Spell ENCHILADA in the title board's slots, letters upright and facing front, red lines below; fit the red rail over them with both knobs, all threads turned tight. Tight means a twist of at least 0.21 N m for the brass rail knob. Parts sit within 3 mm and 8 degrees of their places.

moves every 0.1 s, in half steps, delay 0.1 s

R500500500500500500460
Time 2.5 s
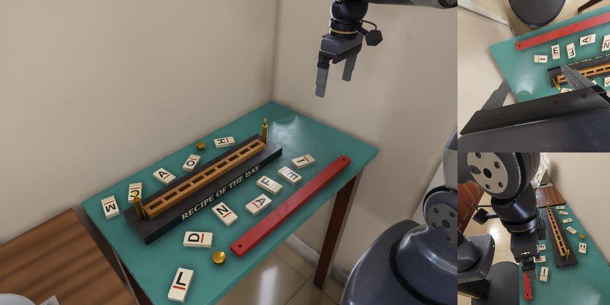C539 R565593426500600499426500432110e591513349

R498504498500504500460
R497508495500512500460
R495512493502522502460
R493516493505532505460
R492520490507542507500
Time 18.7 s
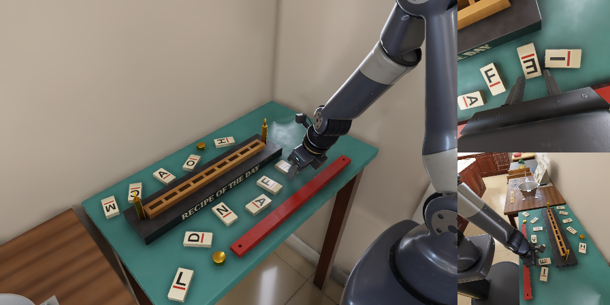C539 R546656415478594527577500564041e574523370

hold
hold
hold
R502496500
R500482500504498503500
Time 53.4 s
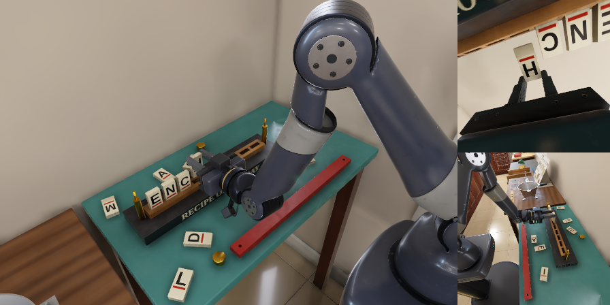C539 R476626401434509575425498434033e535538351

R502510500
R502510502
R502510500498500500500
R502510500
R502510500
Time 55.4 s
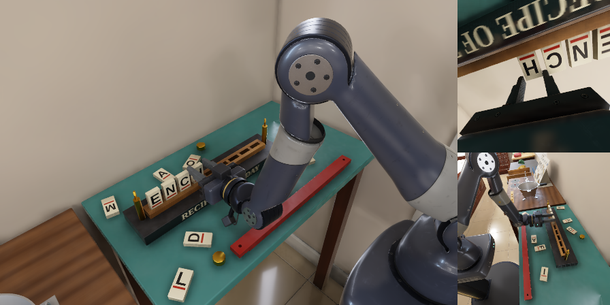C539 R477631401434510574425496434038e531543352

R540472501493492480512
R557480512490488468500
R567492520486484455500
R577502526486480445500
R580510529486478441500
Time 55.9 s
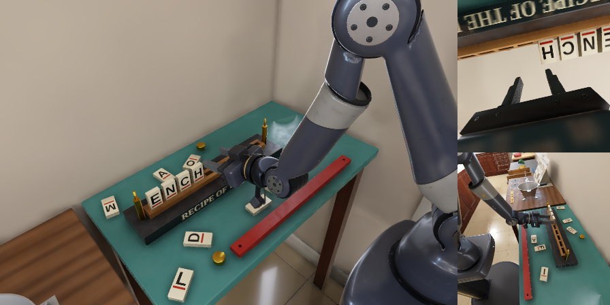C539 R492628404433539564436514424050e554525354

R580514529490476441500
R582516531491476439500
R580516531493476440500
R578516531493474440500
R574518528493474440500
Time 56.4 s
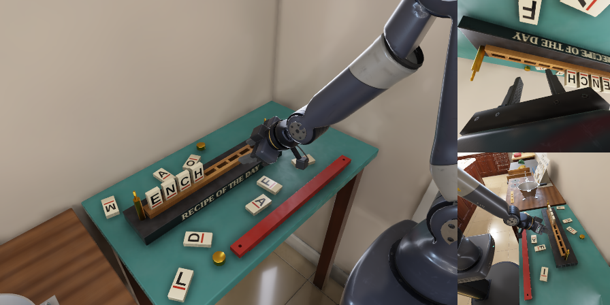C539 R513632412453575546470535411050e573517354

R574518530493474440500
R576516530491474439500
R572516527489474439500
R569518525487476439500
R565518524487476439500
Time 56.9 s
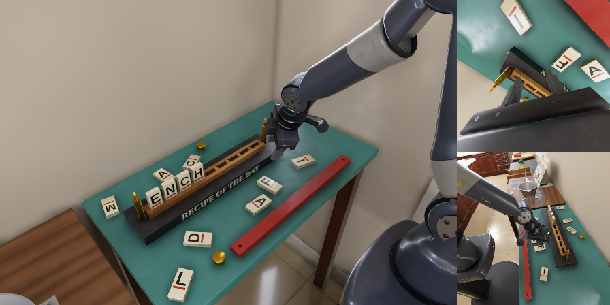C539 R533637420492595531513532406050e574518359

R559520521485478440500
R555522520484480444500
R546524517484486452500
R539528511485490461500
R525530507489494474500
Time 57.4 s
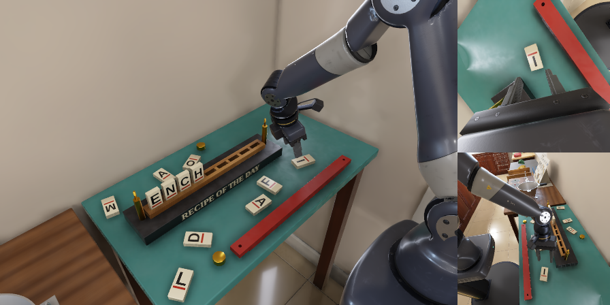C539 R547642425533592519538506408050e564526370

R516530503492498486500
R506520501
R502508498
R500502498500500500500
hold
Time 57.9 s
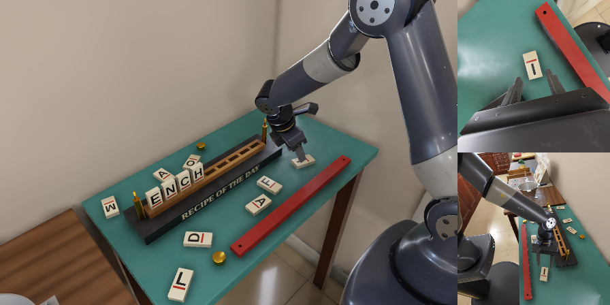C539 R548647426539591516539500408050e561530373

hold
R502498498
R502500498
R500506498
R500516498
R500524500
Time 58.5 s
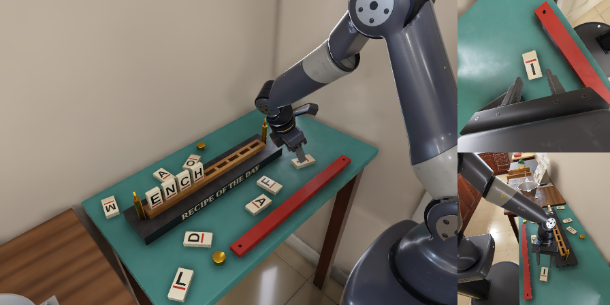C539 R548648426539591516539500408050e561531374

R500528500
R500528500
R502524498
R502516498
R502508498500500500472
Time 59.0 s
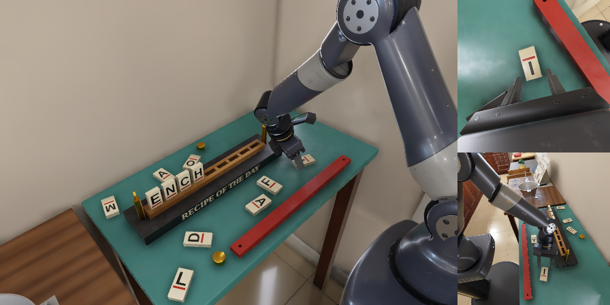C539 R548655426539591516539500408050e558534377

R500504500
hold
hold
hold
hold
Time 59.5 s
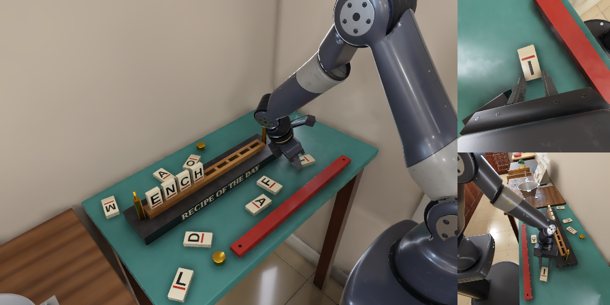C539 R548656426539591516539500408033e557535378

R502496498
R500482498504500503500
R496466499507500507500
R486450497510502514500
R477444494512508525500
R461446489513514539500
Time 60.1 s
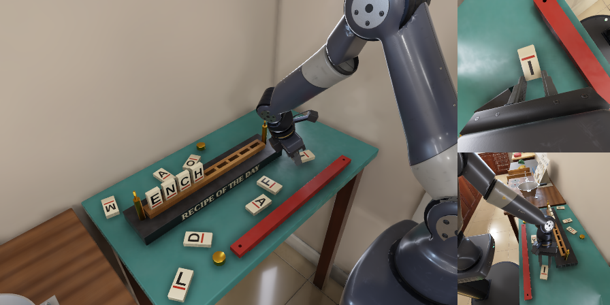C539 R546648425532592521538508408033e563527370

R450454487515520550500
R440460485514524555500
R434464482512526559500
R432468481511528561500
R432472481509530561500
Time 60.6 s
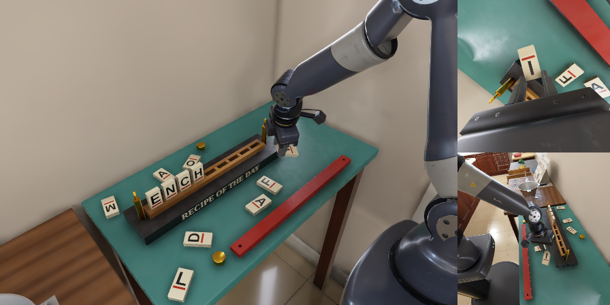C539 R530637421491595531507531405033e573519359

R428472481508530558500
R426470480506530558500
R427472478506530558500
R423472478506532558500
R419474475504534558500
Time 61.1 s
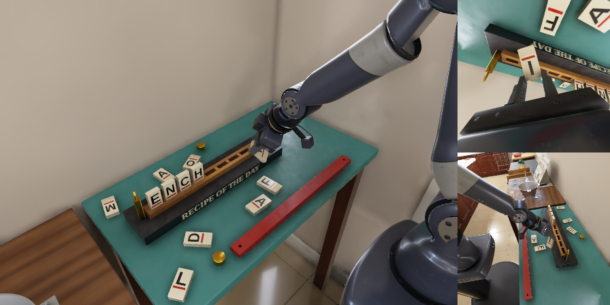C539 R511629416454577545463529412033e573517354

R419474475504532556500
R425476476505530552500
R431482477505528548500
R442490481505526540500
R456498486505520527500
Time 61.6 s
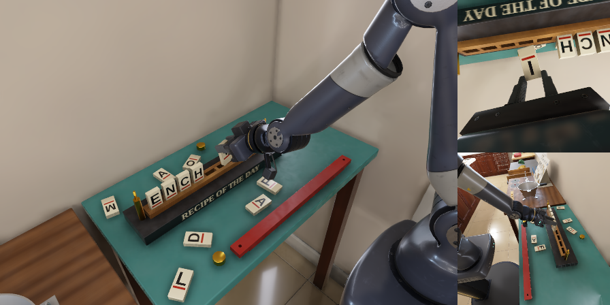C539 R491624410440549563430506429033e559522352

R471508491503510515500
R485514493
R496510497
hold
hold
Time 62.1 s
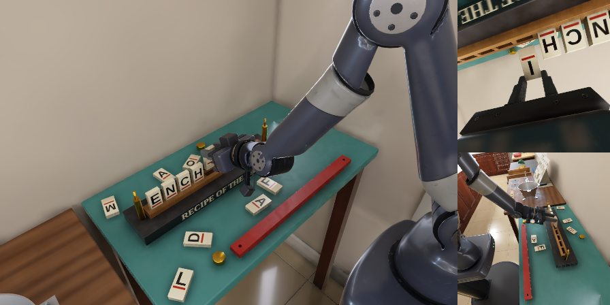C539 R485626408440542568425500434033e553525352

hold
R502502500498500502500
R502508500495500503500
R502510498495500503500
R502510498
R502510500
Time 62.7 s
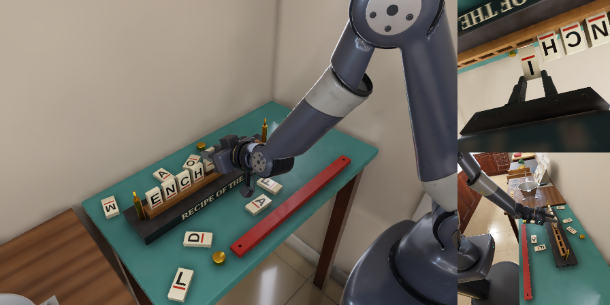C539 R485628408439543567425497434033e552526353

R502510500
R502510500
R502510500
R502510500
R502510500
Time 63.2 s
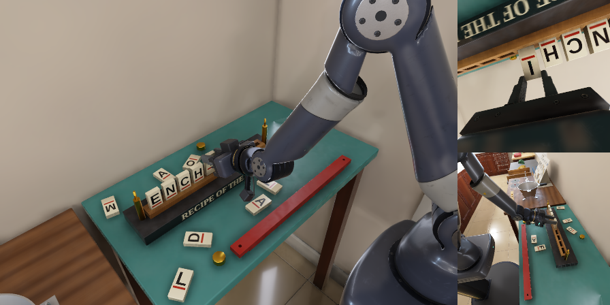C539 R485631408439543567425497434033e550528354

R502510500
R502508500
R502508498
R502506498
hold
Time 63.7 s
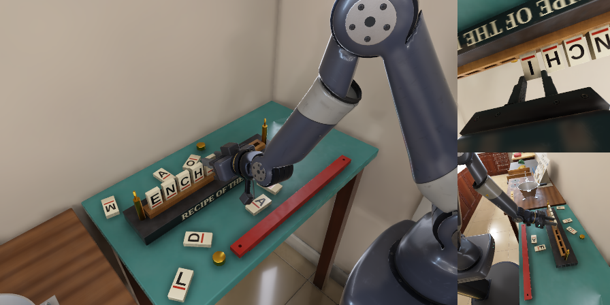C539 R485634408440543567425497434033e548530355

R502500500
hold
hold
R502500500500500502510
R502500500500500502505
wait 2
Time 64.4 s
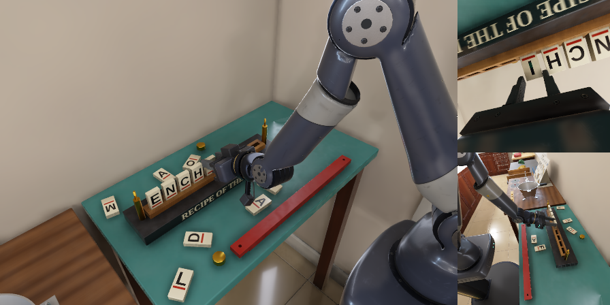C539 R485634408439543567425497434038e547530355

R505492497
R506478489
R507468475493498505500
R504470458480498509500
R496478444465500512512
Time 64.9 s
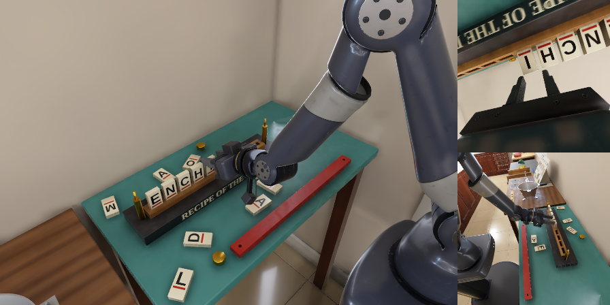C539 R486629403437545563426490434038e553525351

R490490435451502511500
R485500428439504509500
R481506425436506507500
R480510423435510502500
R480514421433510498500
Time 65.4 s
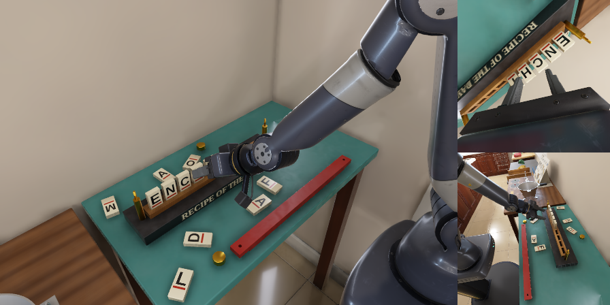C539 R482629383436568537424454454050e562519344

R480514423436510494500
R482512430443512490500
R484512434450512485500
R484516430447514480500
R483518424444516475500
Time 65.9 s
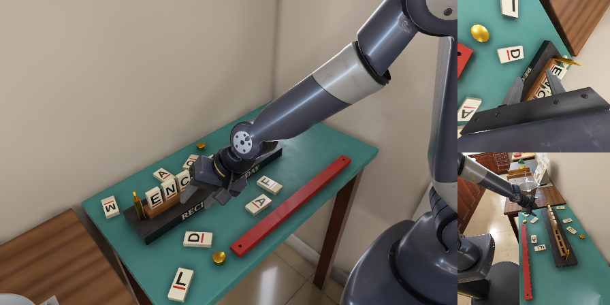C539 R477633364448585503415448491050e560520343

R484520422445516470500
R485522424448516464500
R487524428452516461500
R488526435458514462500
R492532446468510466500
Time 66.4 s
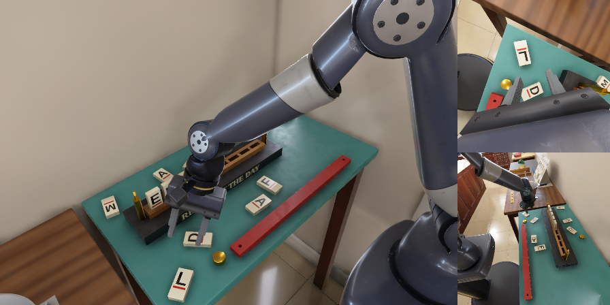C539 R473639344476592468404483522050e546528345

R495534460479506472500
R498532477487502483500
R502526490493500493500
R503514496
R502504498
